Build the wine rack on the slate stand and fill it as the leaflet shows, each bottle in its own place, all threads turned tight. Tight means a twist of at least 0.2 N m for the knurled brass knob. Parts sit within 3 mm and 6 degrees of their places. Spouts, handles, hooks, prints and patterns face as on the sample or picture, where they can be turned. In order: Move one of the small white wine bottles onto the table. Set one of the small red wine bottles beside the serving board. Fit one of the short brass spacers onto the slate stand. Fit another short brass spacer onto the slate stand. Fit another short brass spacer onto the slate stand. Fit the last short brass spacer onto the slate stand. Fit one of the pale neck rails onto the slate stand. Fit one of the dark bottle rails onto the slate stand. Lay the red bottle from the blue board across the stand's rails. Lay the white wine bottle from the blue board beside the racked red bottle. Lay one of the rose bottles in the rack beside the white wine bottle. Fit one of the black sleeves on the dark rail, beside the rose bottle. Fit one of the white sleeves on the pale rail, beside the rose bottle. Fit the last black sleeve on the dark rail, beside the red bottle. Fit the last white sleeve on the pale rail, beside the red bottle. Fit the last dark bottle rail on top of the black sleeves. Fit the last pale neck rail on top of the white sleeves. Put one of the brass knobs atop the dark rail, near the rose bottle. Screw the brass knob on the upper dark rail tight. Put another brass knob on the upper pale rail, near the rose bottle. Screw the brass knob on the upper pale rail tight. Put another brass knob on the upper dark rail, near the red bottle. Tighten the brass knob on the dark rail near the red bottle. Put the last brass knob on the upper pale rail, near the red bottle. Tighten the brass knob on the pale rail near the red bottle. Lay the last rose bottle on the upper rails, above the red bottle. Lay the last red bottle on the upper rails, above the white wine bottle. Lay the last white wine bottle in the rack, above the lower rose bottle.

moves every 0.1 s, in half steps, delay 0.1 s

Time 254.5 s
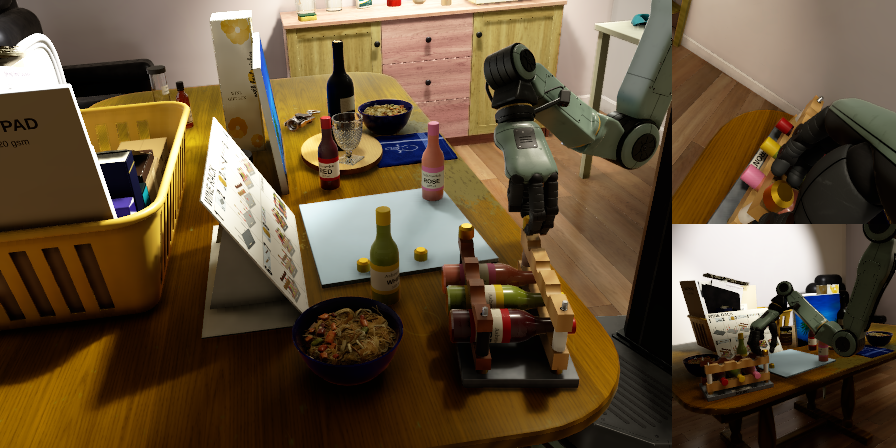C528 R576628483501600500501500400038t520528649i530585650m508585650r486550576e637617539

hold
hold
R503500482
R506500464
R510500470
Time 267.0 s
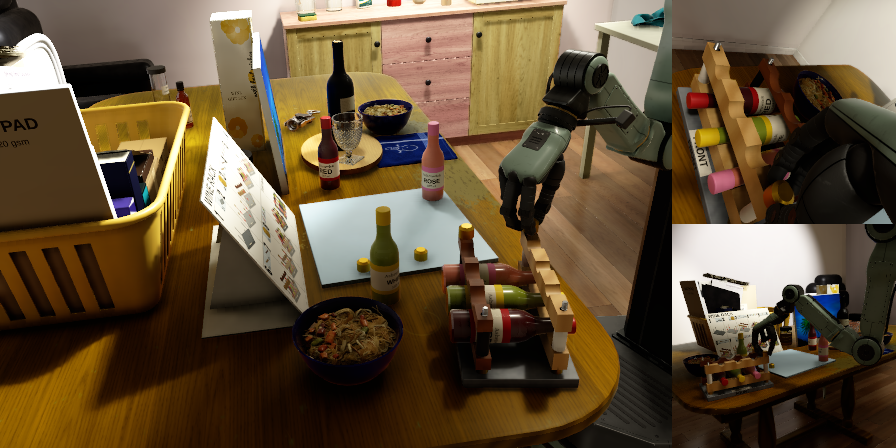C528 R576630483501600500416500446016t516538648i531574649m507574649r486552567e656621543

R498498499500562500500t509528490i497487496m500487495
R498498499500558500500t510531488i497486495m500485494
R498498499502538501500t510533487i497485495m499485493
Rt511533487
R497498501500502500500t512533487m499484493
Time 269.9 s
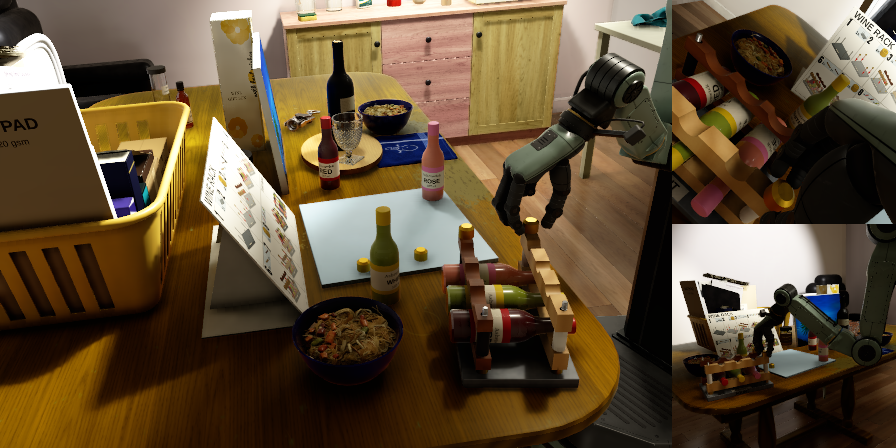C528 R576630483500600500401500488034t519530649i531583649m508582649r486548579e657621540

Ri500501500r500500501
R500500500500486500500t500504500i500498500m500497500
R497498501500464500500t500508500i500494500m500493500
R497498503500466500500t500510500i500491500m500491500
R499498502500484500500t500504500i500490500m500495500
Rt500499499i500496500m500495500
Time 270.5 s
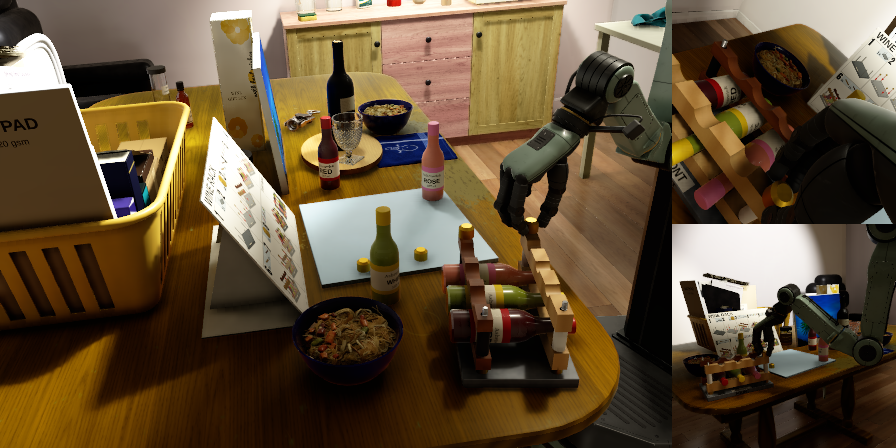C528 R576630483500600500405500469020t520536649i531576650m508575650r486548580e657621542

R500500500500502500500t500509497i499498499m500496498
R500500500500504500500t502524493i498492497m499491496r500501497
R502500501500504500500t504535487i497486495m499486493r500500496
R500498500500518500500t504536485i497484494m499484492
R498498499500542500500t504535485i497483494m499483492r500500497
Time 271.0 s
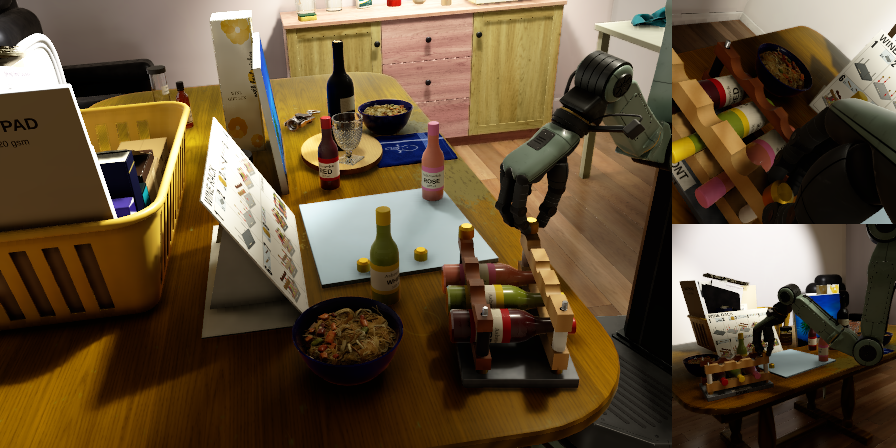C528 R576630483500600500404500472017t519538648i531575650m508574649r486548576e657621542

R498498499500558500500t505535486r500500497
R498498499500562500500r500500497
R497498501500562500500t509535485i498485494r500501497
R499498502501562498500t511535486i498486495m500482492r500501497
R499498502501546498500
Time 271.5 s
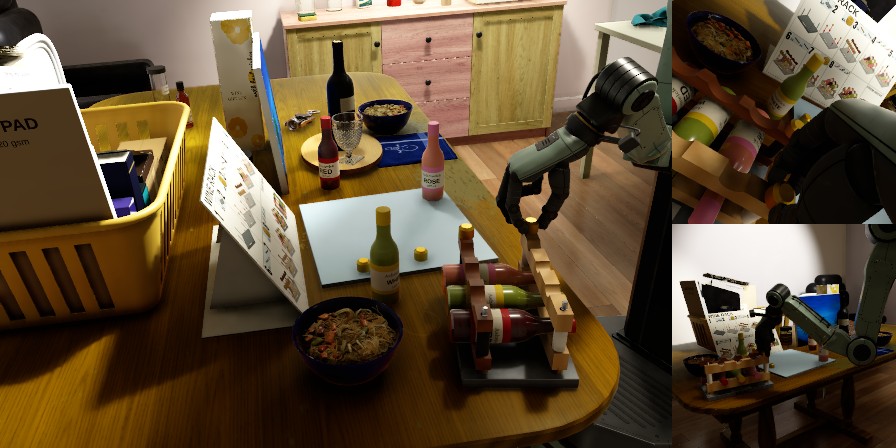C528 R576630482500600499403500526015t513539648i531571649m507575649r486549572e652620533

Rt514535486r500501497
hold
R501498503500502500500t516534486i497488495r500501498
hold
R499498502t516531488i497489495m500483492r500501499
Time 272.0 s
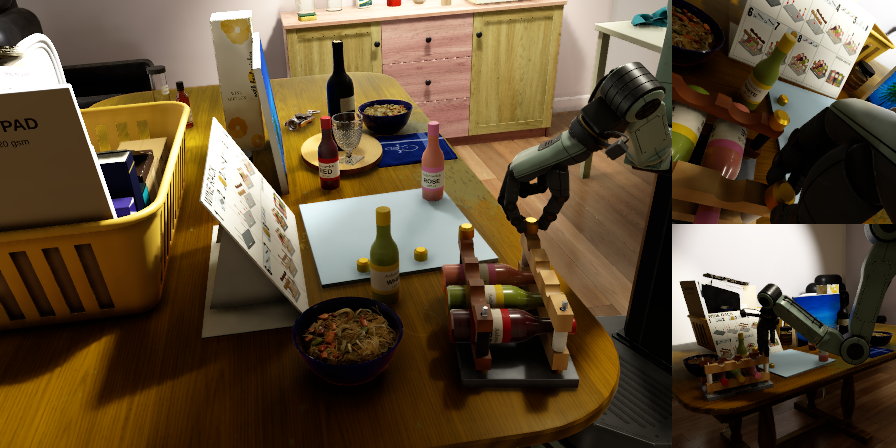C528 R576630482500600500408500540014t512540648i532571649m507575650r486550568e651619531

Rt508515496i498494498m500492497
Rt499500500i499500500m499500500r500500501
Rt499500500i500501500m499500500r500499501
R499498502t500500499m500501500
hold
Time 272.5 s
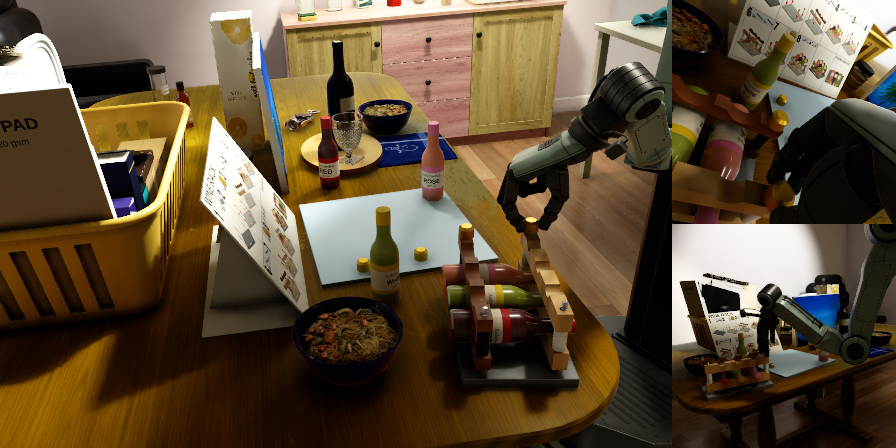C528 R576630482500600500408500540018t511537648i532573649m507576650r486551568e651619531

Rt501500500i500501500m500502500
Rt502496500i500505500m500505500r500500501
Rt505492500i500510500m500507500r500499506
Rt506493501i499509501r500498507
Rt505497501i499504501m501502500r500499507
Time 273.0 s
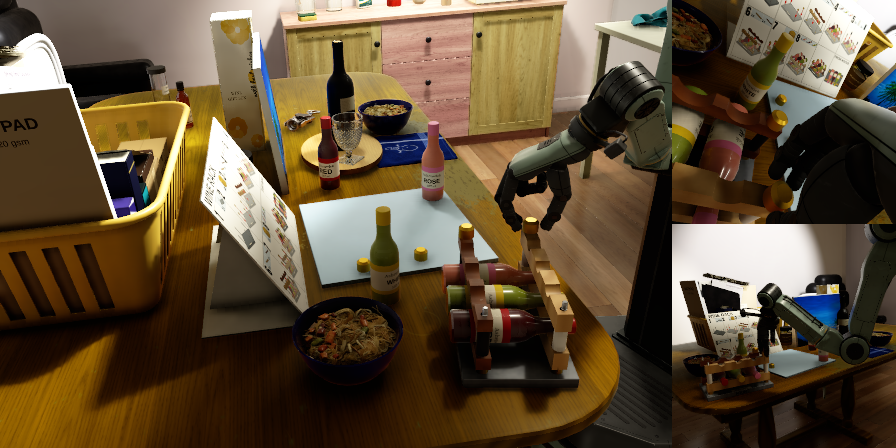C528 R576630483500600500408500540034t516529648i532583649m507583650r486549574e651619531

Rr500500505
Ri499499500r500500504
hold
hold
R495486502
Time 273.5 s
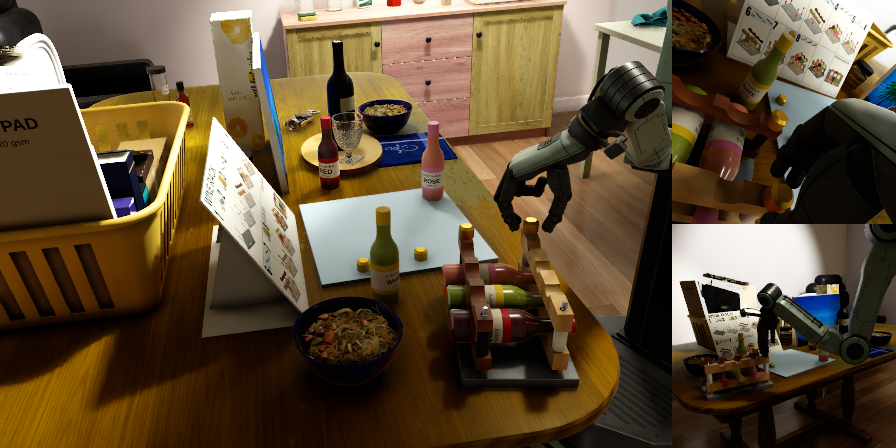C528 R576630483500600500408500540035t519529649i531583650m508583650r486548579e651619531

R489474506501498498500
R475470513501496498500
R459470520500494500500t501499500i500501500m500501500
R441476527498492499500
R424488536499490497500
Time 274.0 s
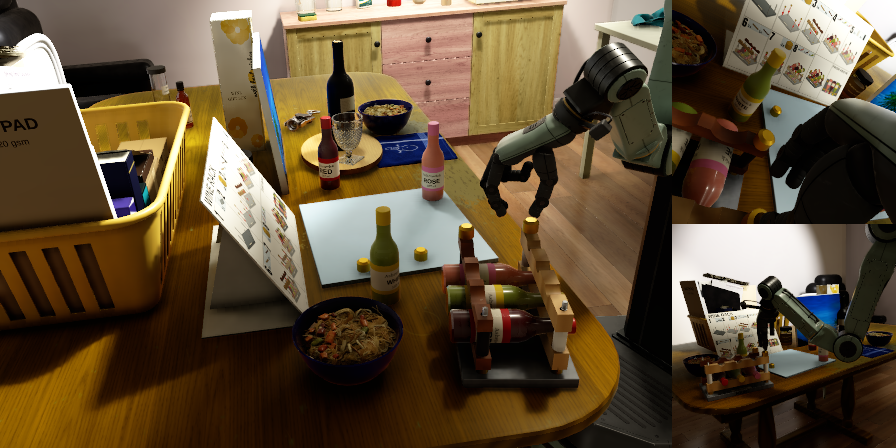C528 R567622487501600499407501536036t520529649i531583650m508584650r486548579e644617528

R414504540500490500500
R410520539499492502500
R411530537499492502500
R413534537501492503500
R414538536501492503500
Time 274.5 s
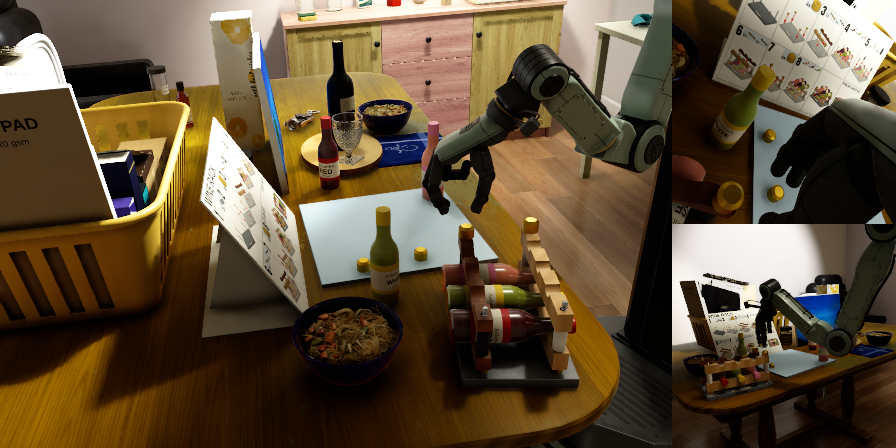C528 R542628498503600500404503527037t520528649i531584650m508584650r486548579e634615531

R413540533500492504500
R413544533500492504500
R415544532498494504500
R415546532499494502500
R416546530501492503500
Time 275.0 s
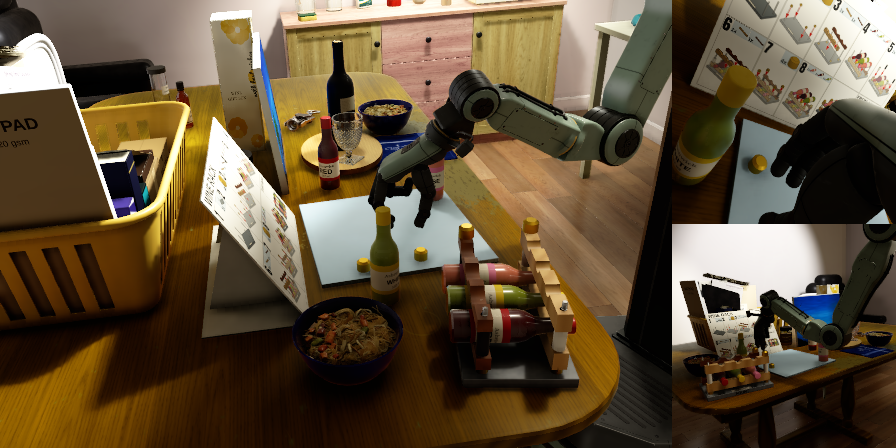C528 R518639507502600500402502520037t520528649i531584650m508584650r486548579e623611533

R426548526500494504500
R441548521498496504500
R462542512498496504500
R481532505
R496520500501500503500
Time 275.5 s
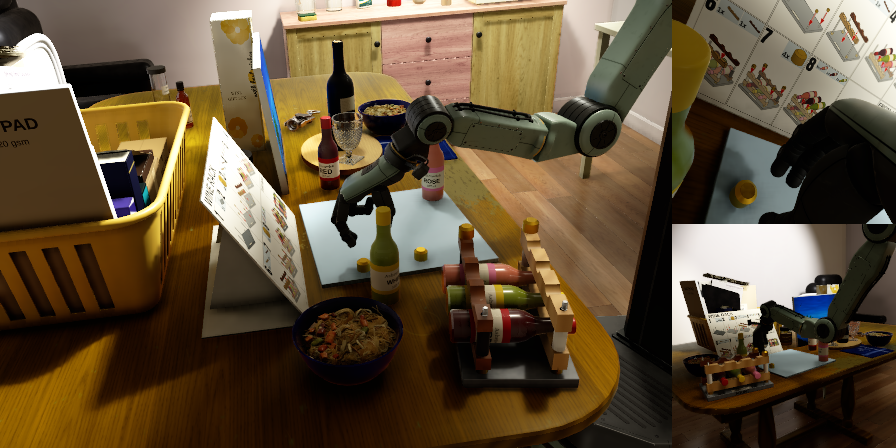C528 R504651512501600500401501516037t520528649i531584650m508584650r486548580e616607535

hold
hold
hold
R497506486
R496512472
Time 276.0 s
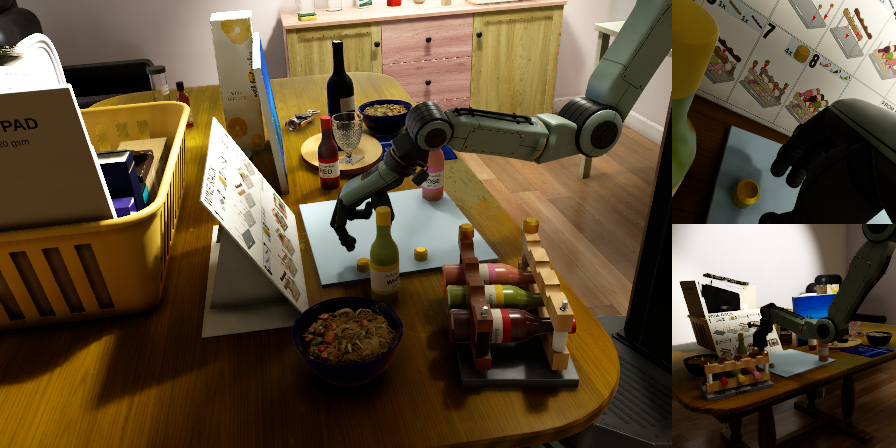C528 R504652511500600500401500516037t520528649i531584650m508584650r486548579e616607534

R496520472
R497528477
R498528488
R499524497
R500514500
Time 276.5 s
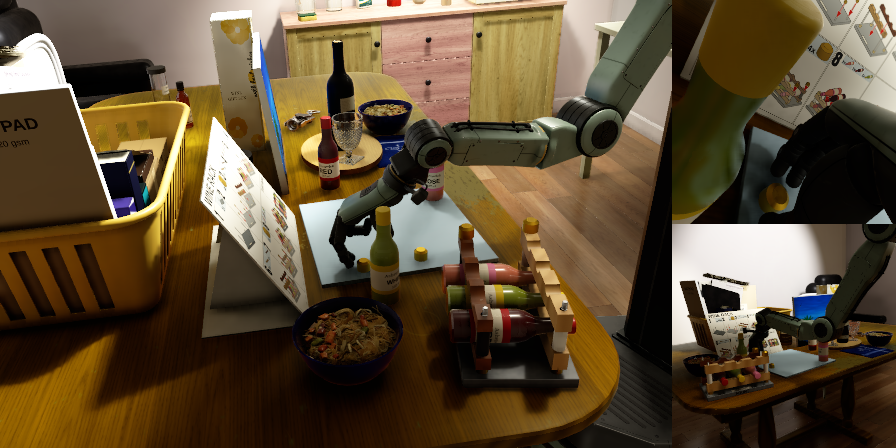C528 R503659506500600500401500516037t520528649i531584650m508584650r486548580e615607532

R500504500
hold
Rt500502500i500498500m500498500
Rt500505500i500495500m500495500
Rt500505500i500495500m500495500
Rt500505500i500495500m500495500
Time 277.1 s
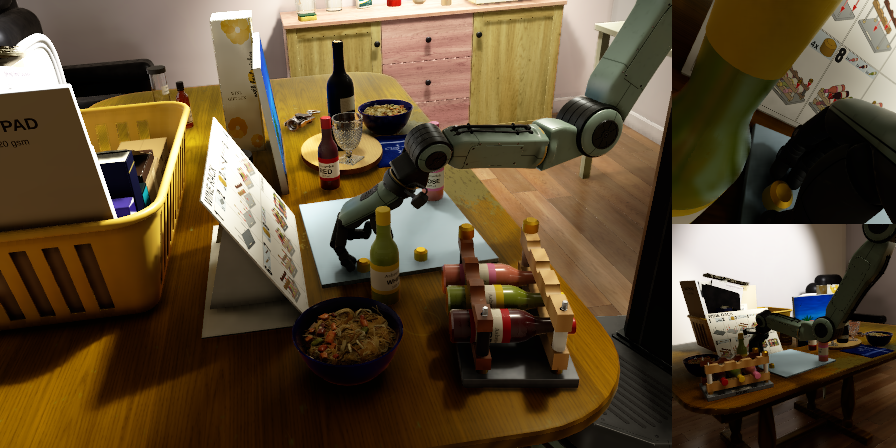C528 R503660506500600500401500516028t520532649i531580650m508580650r486548580e615607533

Rt500504500i500495500m500495500
Rt500504500i500495500m500495500
Rt500504500i500494500m500495500
Rt500502499i500499499m500499499
Rt500508498i499498499m500498499r500500498
Rt501513496i499496498m499496497r500500496
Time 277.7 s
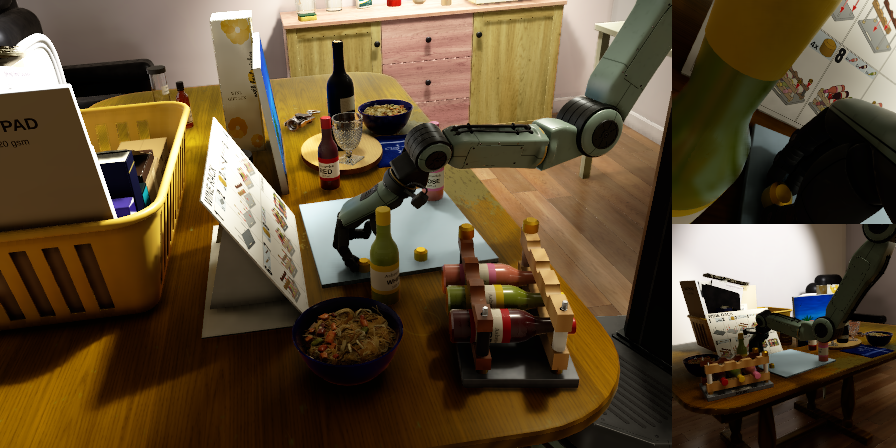C528 R503660506500600500401500516021t520535649i531575650m508575650r486548579e615607533

Rt501513496i499494498m499494497
Ri499493498r500500496
Rt500511497m500494498r500500497
Rr500500497
Rr500501497
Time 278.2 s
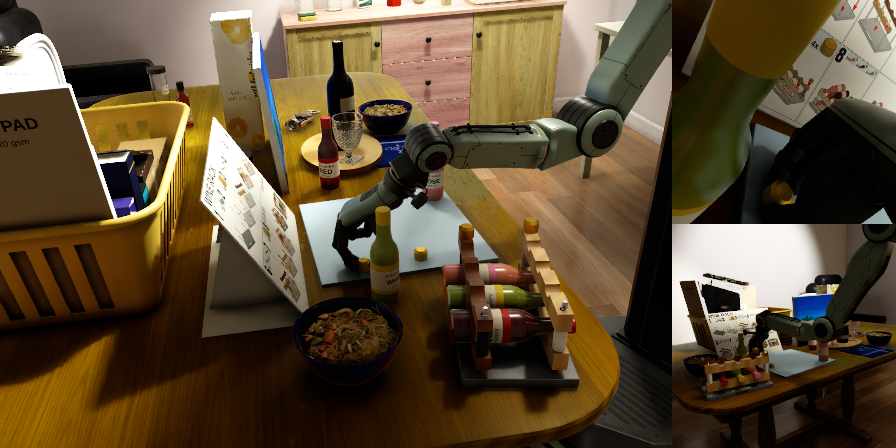C528 R503660506500600500401500516018t520537648i531575650m508575649r486549573e615607533

R500496500
R501480498500498500500r500501497
R503460497500496500500
R505438493500490500500r500501498
R509418489500484500500
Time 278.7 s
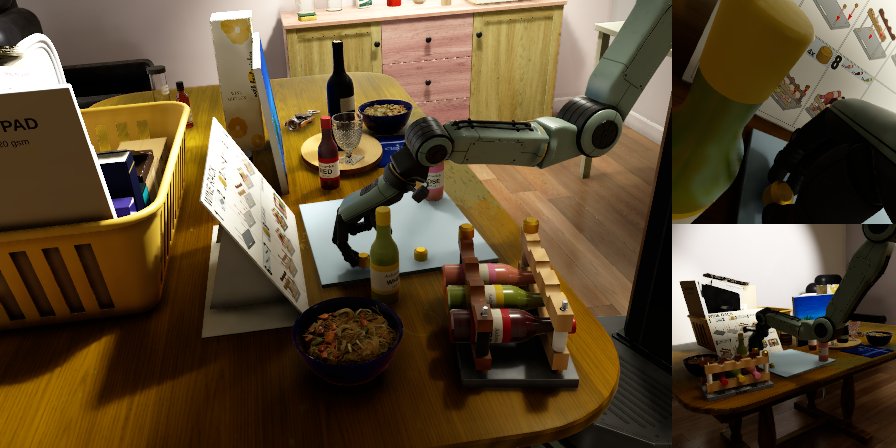C528 R504654505500600500401500513018t520537648i531574650m508575649r486550569e615607533

R511404485500480500500r500502498
R513400479500478500500
R515400474500474500500
R519402469500472500500
R523406460498470499500
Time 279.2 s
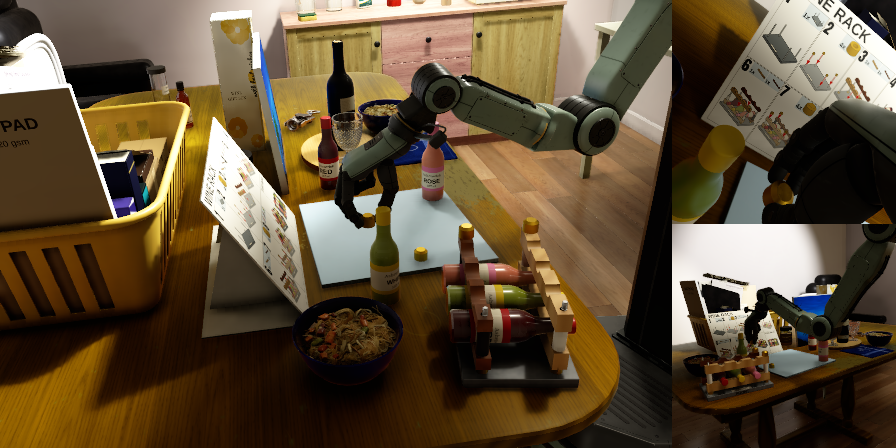C528 R507627500499600500400499492018t520537648i531574650m508575649r486552567e612604531

R528414449499466497500
R535436432501464498500
R541458417500464500500
R544482410500464500500
R544498406501466498500
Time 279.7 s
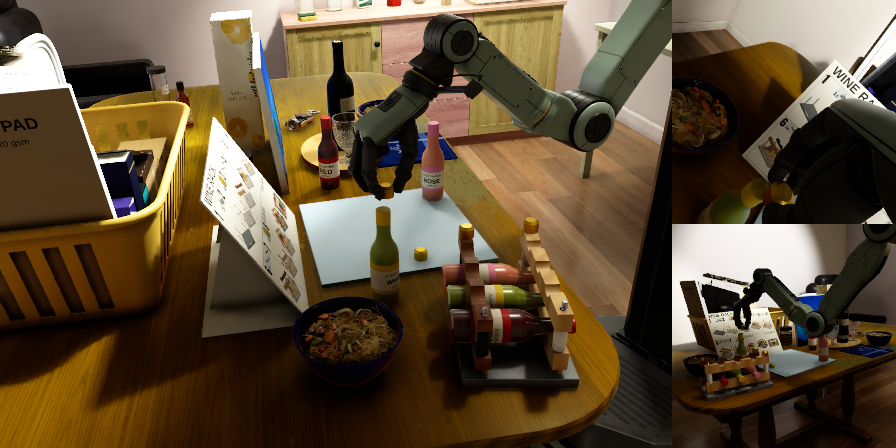C528 R515610484498600500407498464018t520537648i531574650m508575649r486552567e609601526

R544512406499468497500
R542520405499468497500
R541526407498470499500
R540528408498472499500
R542532409500472500500
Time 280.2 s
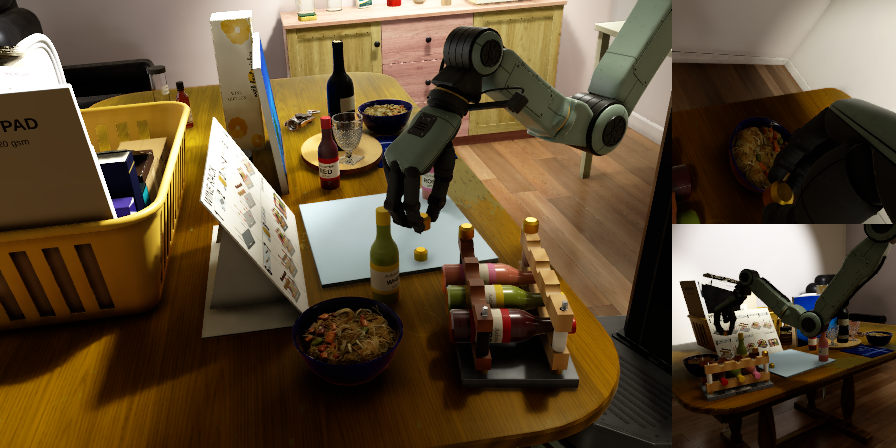C528 R527613458499600500423500437018t520537648i531574650m508575649r486552567e612600518

R539532410500472500500
R536534418498474499500
R528534432498478499500
R519530454498486499500
R511524474498492499500
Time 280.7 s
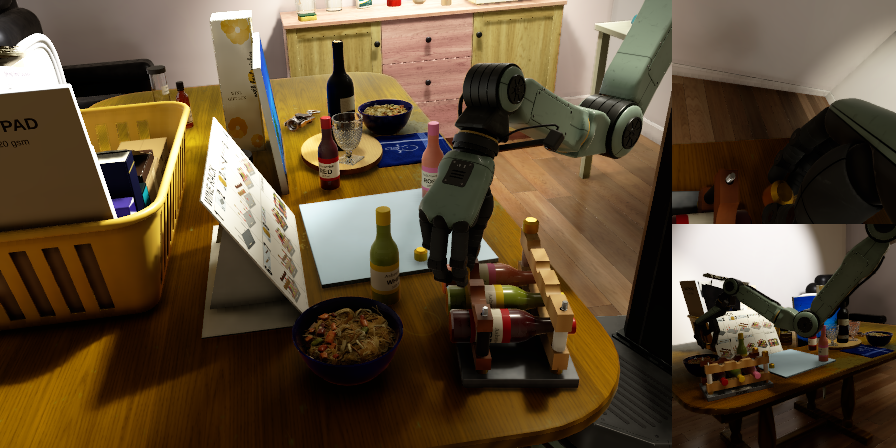C528 R538624434500600501442501418018t520537648i531574650m508575649r486552567e614598509

R504514491
hold
hold
R500500500
R503500499
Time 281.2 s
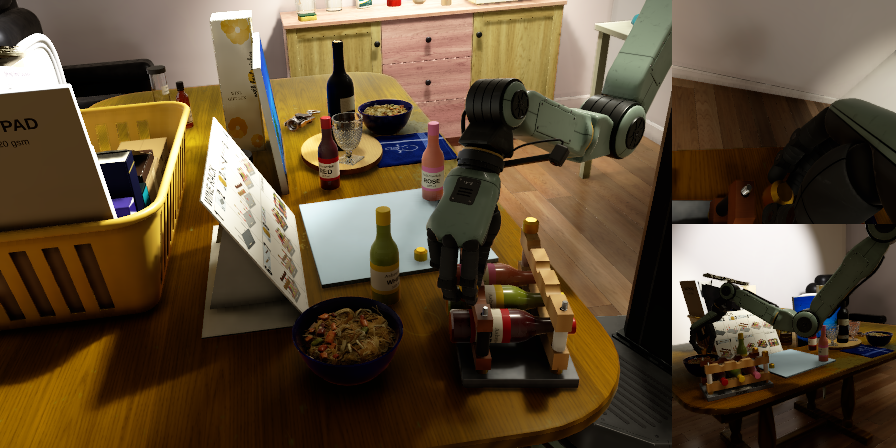C528 R539626431501600500444500417018t520537648i531574650m508575649r486552567e615598509

R512502492499500502500
R523504486
R526504485497500501500
R521506487
R512512492
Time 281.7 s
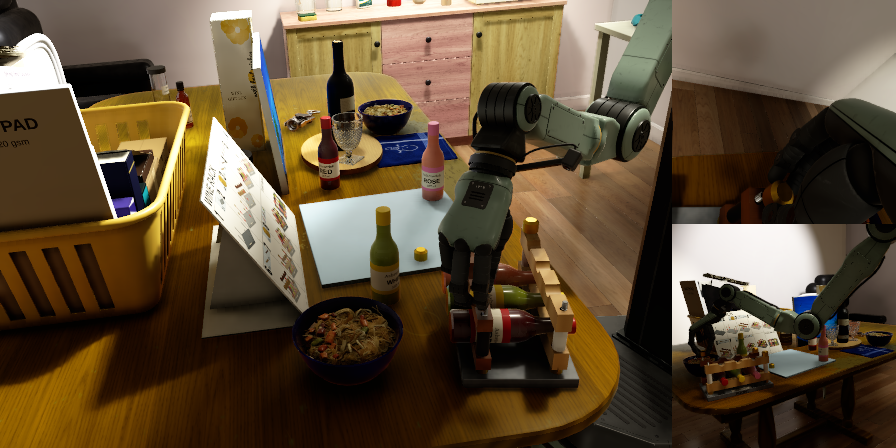C528 R543627429500600499444499417018t520537648i531574650m508575649r486552567e618600509

R503514497
R500514500
R500512500
hold
hold
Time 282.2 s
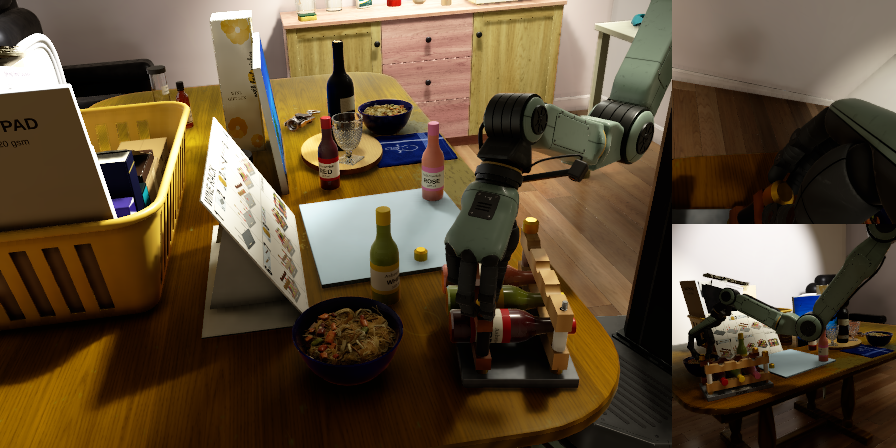C528 R544631428500600498444498417018t520537648i531574650m508575649r486552567e619601509

R500504500t500506499i500497499m500497499
Rt500499500i500499500m500499500
Ri500501500m500501500
hold
Rt500499500i500501500m500501500
Ri500502500m500501500
Rt500495500i500506500m500506500r500500501
Rt500493500i500509500m500510500r500498505
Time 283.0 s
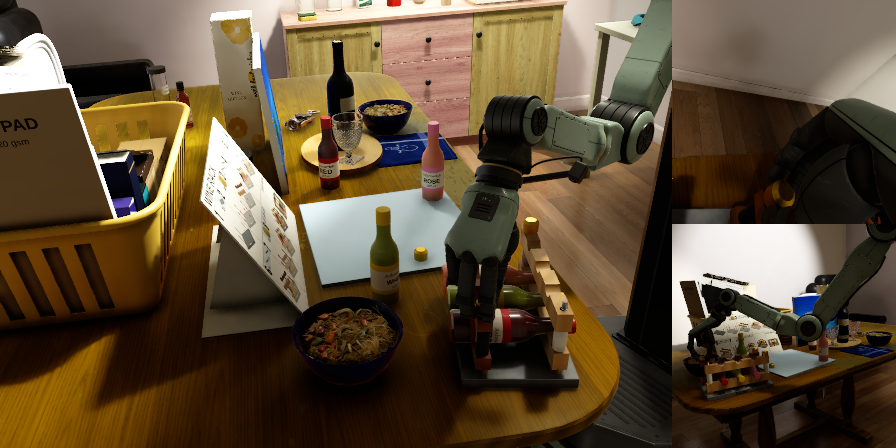C528 R544631428500600499444499417023t519534648i531577650m508577650r486552567e619601509

Ri500507500m500507500r500499506
Ri500503500r500499506
Rr500499506
Rr500498505
Rr500498504
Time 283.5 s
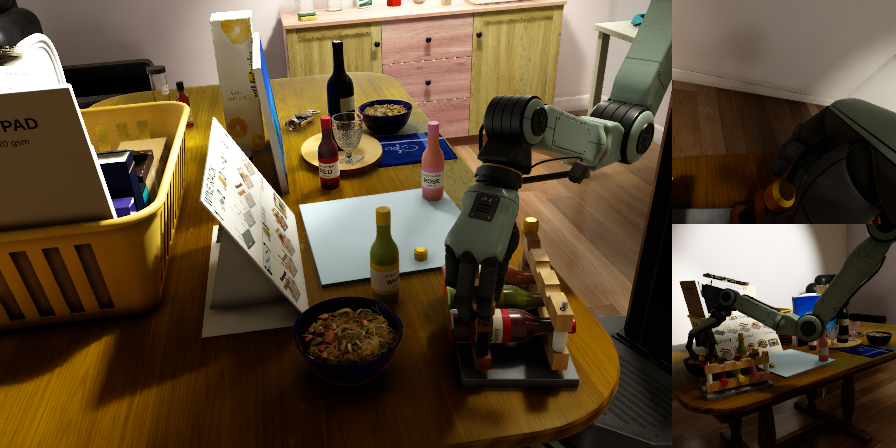C528 R544631428500600499444499417038t519528648i531585650m508585650r486550575e619601509

hold
hold
R494496484r500500501
R487494469
R492496468
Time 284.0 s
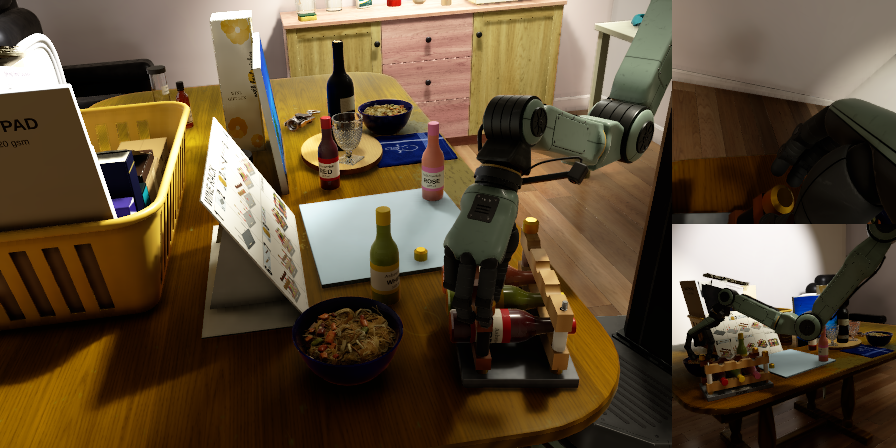C528 R543631425500600499444499417039t519526649i531585650m508585650r486548579e619601508

R499498476
R498500478t502510499
R493500480t501513499
R486500481t500516499
R479500483t498518498
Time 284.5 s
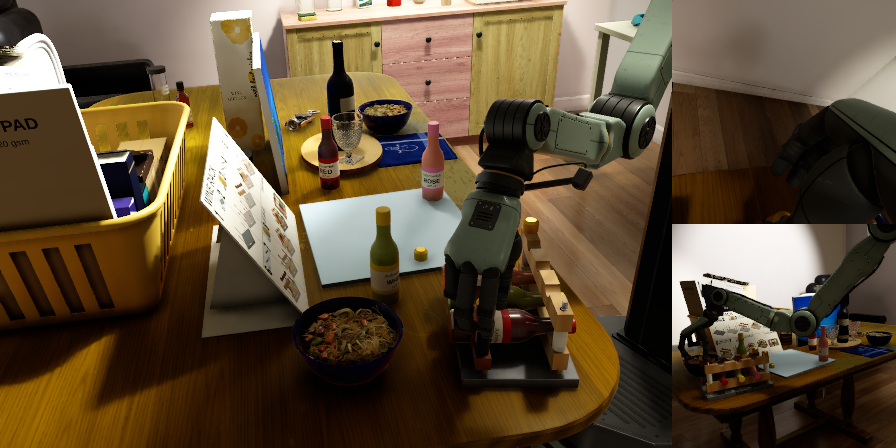C528 R543631419500600499444499417046t525519650i531585650m508585650r486548580e616596504

R473500493t495518498
R470500505t492512498
R476500516t491504499
R484502522t493498500
R497502523t495494500
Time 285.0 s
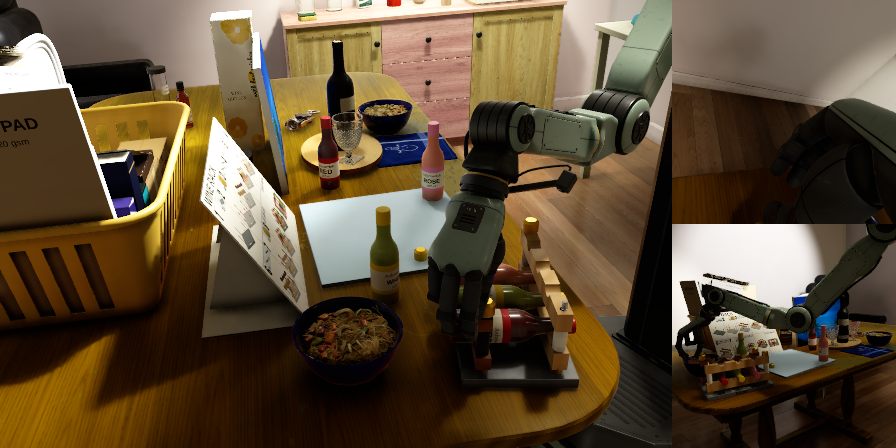C528 R537630420500600499444499417026t518539647i531585650m508585650r486548580e613594503

R506502522t497492501
R512502518t500489502
R516502513t502487503
R520502508t504487502
R523502503t507488502
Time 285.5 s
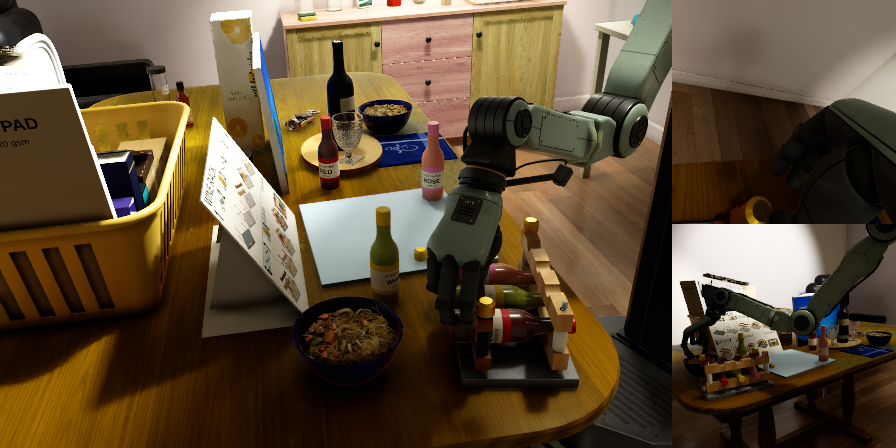C528 R539630425499600499444498417036t512530648i531585650m508585650r486548580e615597507

R522502494t509491502
R521502487t510496501
R514500482t509502500
R506500481t506505500
R500500480t503508500
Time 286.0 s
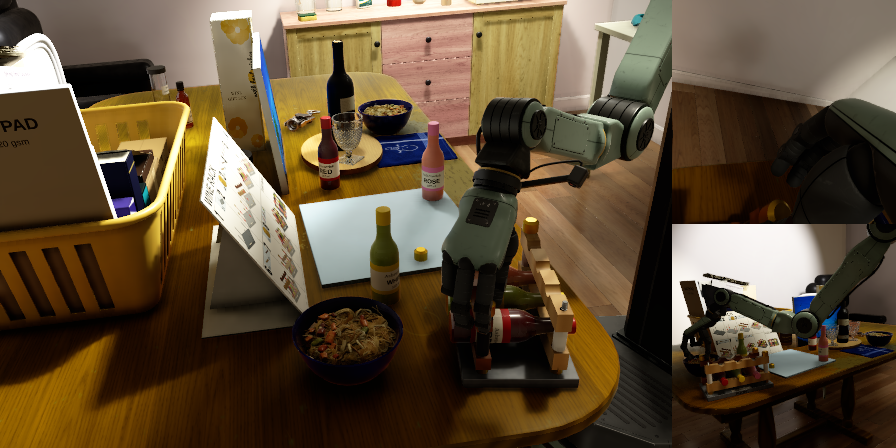C528 R543631422500600499444499417048t523518649i531585650m508585650r486548580e617598506

R495498481t501510499
R489498480t499512499
R482498482t496513498
R475498492t494514498
R472500504t492509498
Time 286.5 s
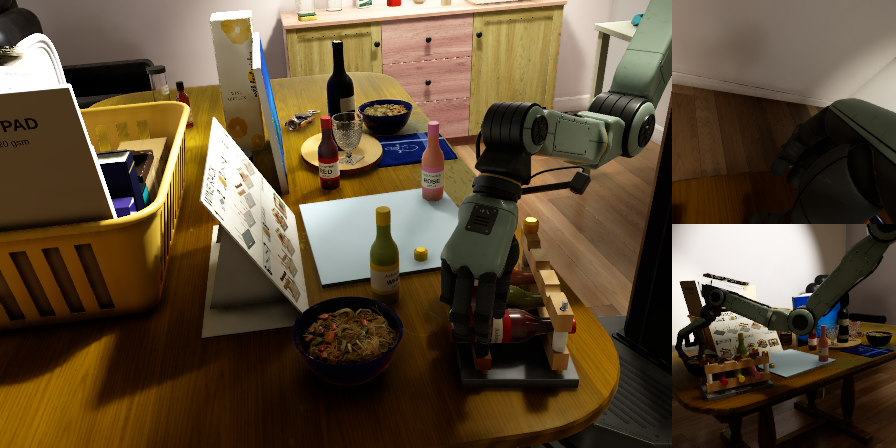C528 R541631418500600499444499417037t528528649i531585650m508585650r486548580e615595503

R474498515t489506499
R482498523t488500500
R494502526t491495501
R503504523t494491502
R512504518t498489502
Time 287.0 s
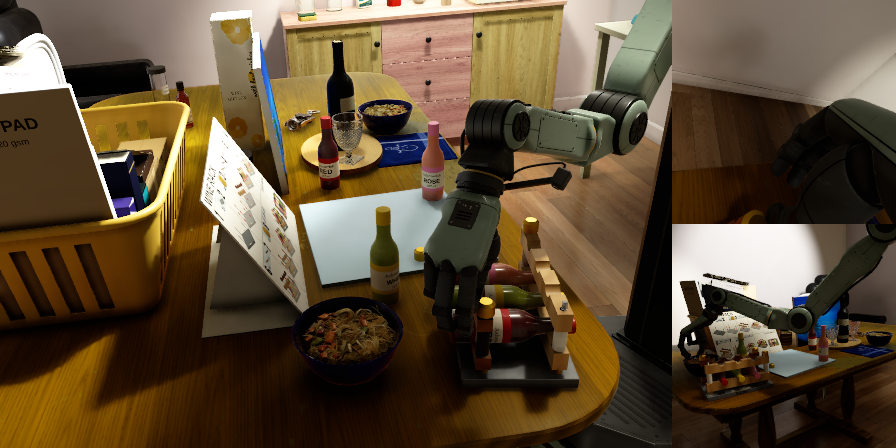C528 R537630422500600498444498417027t515539646i531584650m508585650r486548580e613595504

R516502513t501487502
R520502508t503488502
R523502503t506490502
R522500494t508494501
R518500488t509498501
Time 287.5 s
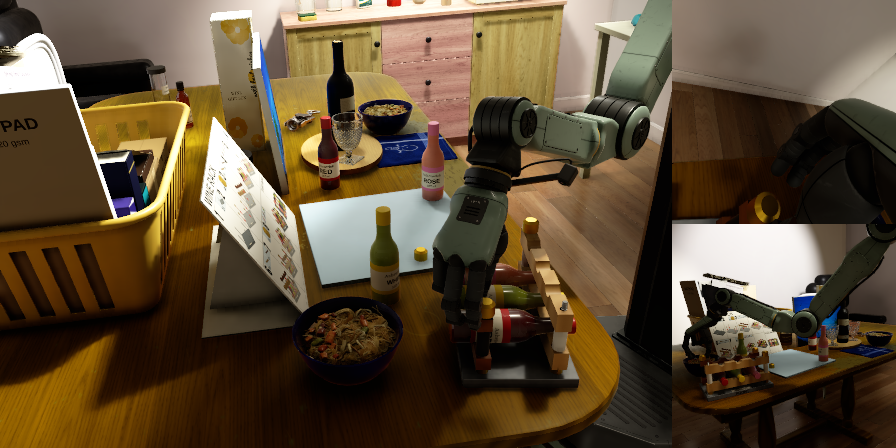C528 R541631425499600499444498417045t514521649i531585650m508585650r486548580e617598507

R511500483t508502500
R506500481t506506500
R502500479t504509499
R496498479t502511499
R487498479t500513499
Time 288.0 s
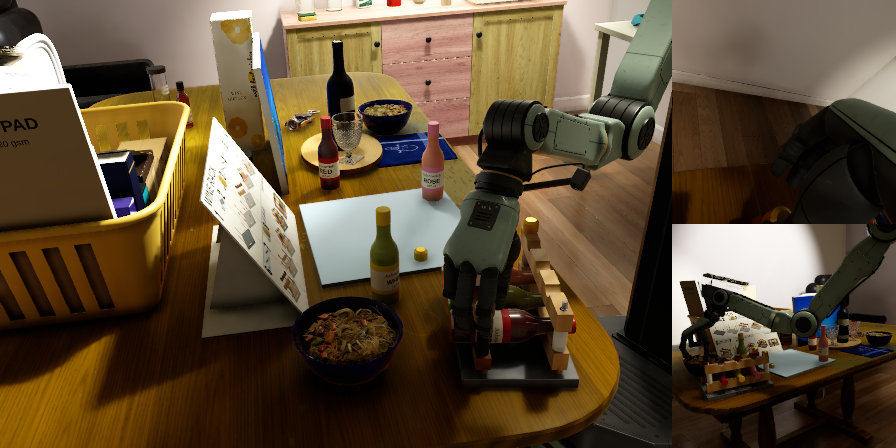C528 R543631421500600499444499417048t523518650i531585650m508585650r486548580e617598505

R481498483t498515498
R475498492t495516498
R471498501t492512498
R472498514t490506499
R482502523t489499500
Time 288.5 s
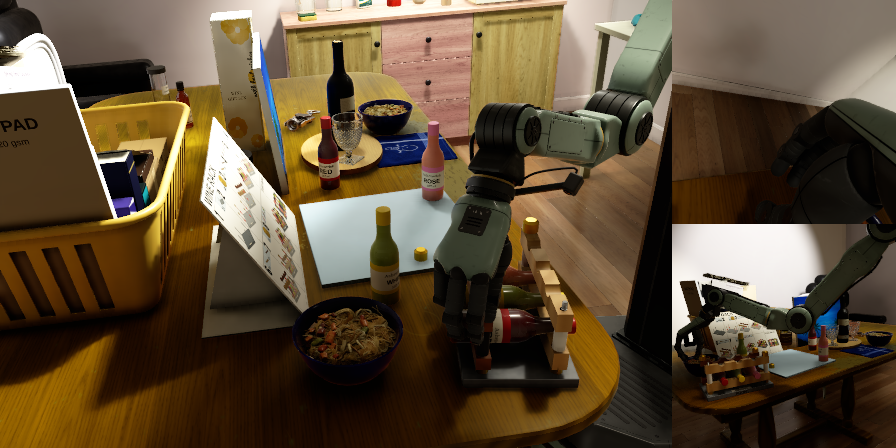C528 R538631419500600499444499417027t524539647i531585650m508585650r486548580e613594503

R494502526t491494501
R503502523t494491501
R512502518t497489502
R516502513t500487502
R520502508t503487502
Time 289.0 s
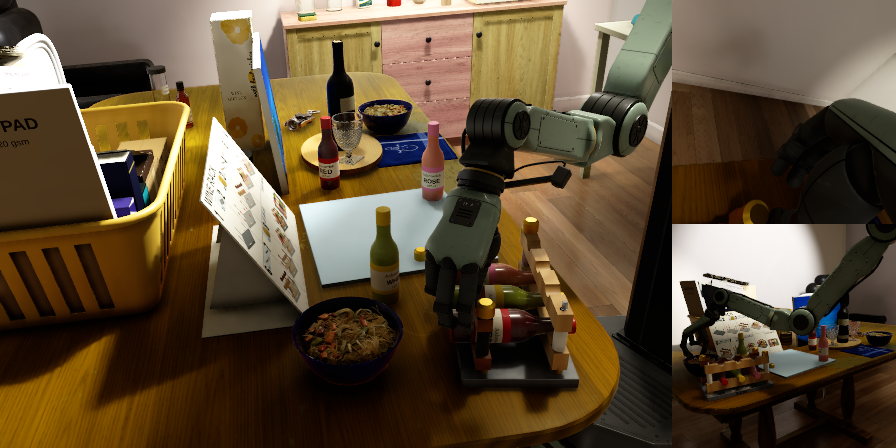C528 R537631424499600498444498417031t513535647i531584650m508585650r486548580e614596506

R523502503t506489502
R520502493t508493502
R518502488t508498501
R513500484t507502500
R508498482t506506500
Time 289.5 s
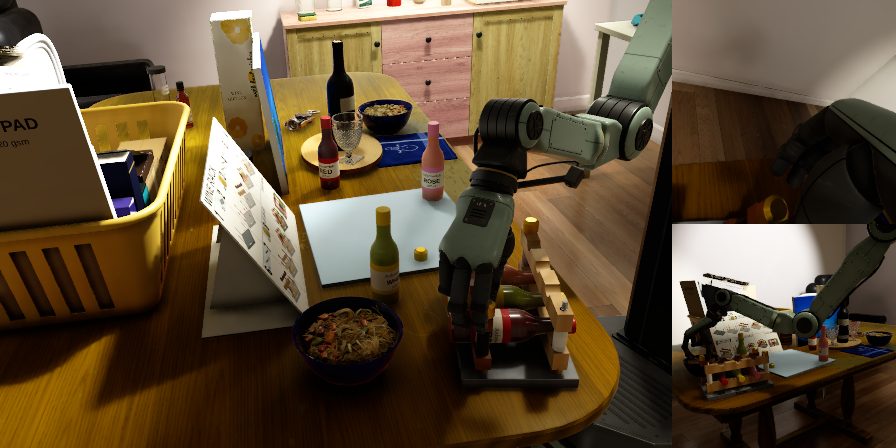C528 R543631423500600499444499417047t519518649i531585650m508585650r486548580e617599506

R500498478t504508499
R494498478t503511499
R487498479t501513499
R482498482t498515498
R476498490t494516498
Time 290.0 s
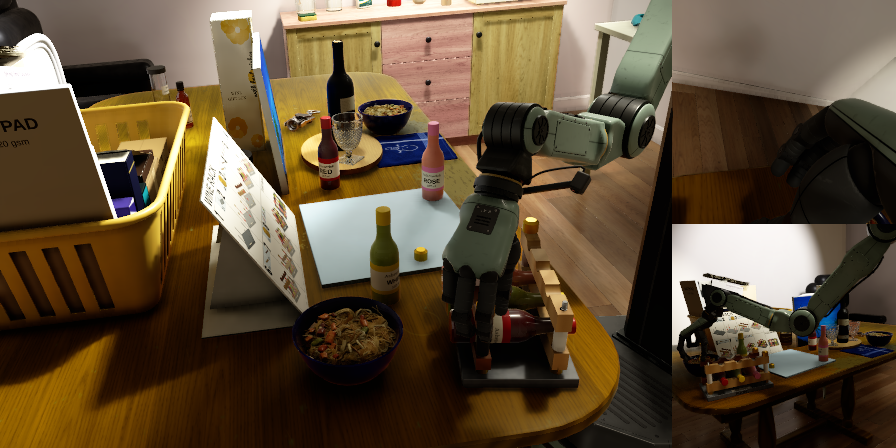C528 R542631418500600499444499417043t528523649i531585650m508585650r486548580e616596503

R471498501t492513498
R472498514t490507499
R481500525t489500500
R494502526t491495501
R504502521t493491501
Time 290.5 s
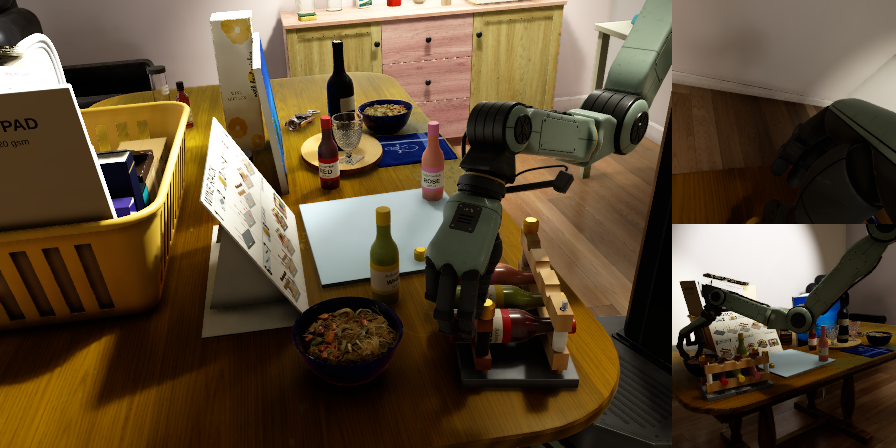C528 R536631422500600498444499417026t517540646i531585650m508585650r486548580e613595504

R513502516t497489502
R516502513t500488502
R518502508t503488502
R522502505t506489502
R528500511t508492501
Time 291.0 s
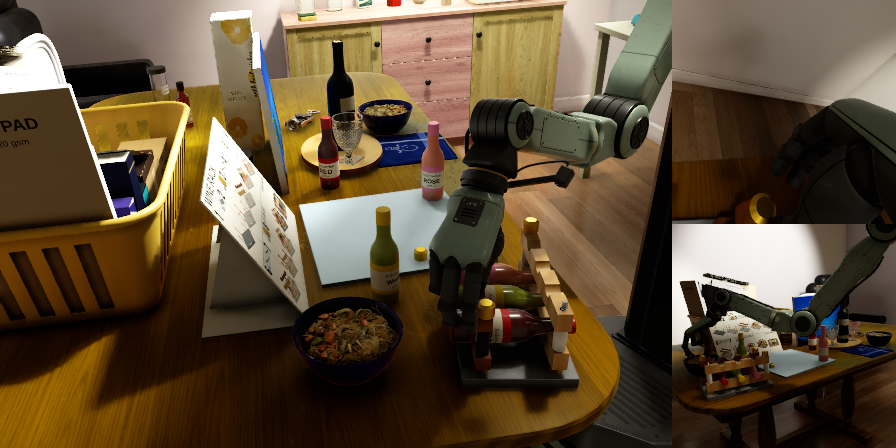C528 R539631425499600499444499417038t511527648i531585650m508585650r486548580e615598507

R531502519t509497501
R520500515t504502500
Rt501505500
hold
Rt499503500
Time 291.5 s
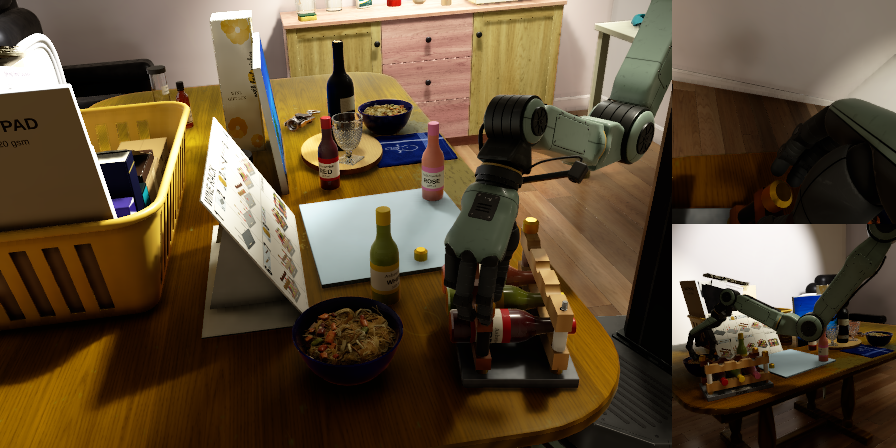C528 R544631428499600498444498417040t520525649i531585650m508585650r486548580e619602510

R499500497
R494498484
R489496469
R493498469
R499500476
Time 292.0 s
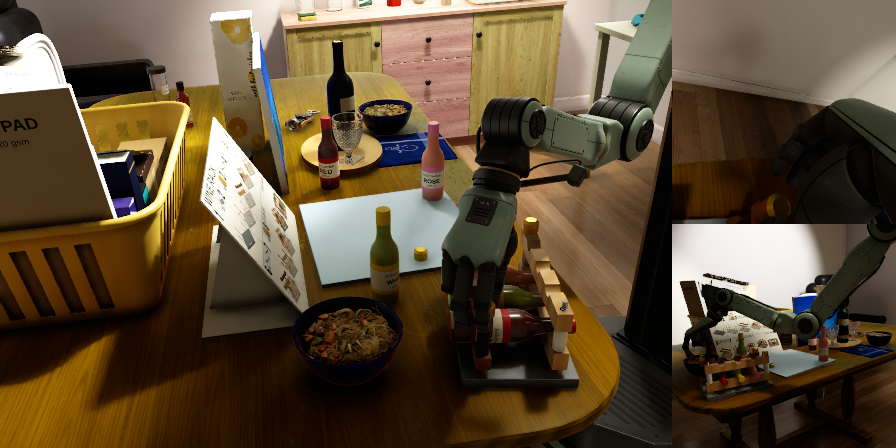C528 R543631423500600499444499417047t518519650i531584650m508585650r486548580e617598506

R498500478t502510499
R494502478t502514498
R487502479t501517498
R479500483t498519497
R471500492t495518497
